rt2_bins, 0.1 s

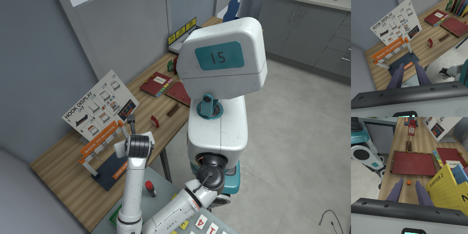R 138 -614 71, 40 59 -70, 82 -57 -1, 44. L 374 119 342, 41 -45 -79, -82 -57 -10, 38. Base. Camera 106 470 1012, 13 -59 -79, -99 -15 -5

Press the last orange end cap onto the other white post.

0 129 130 122 128 128 128 168 128 128 128 128 128 128 179 128 128 128
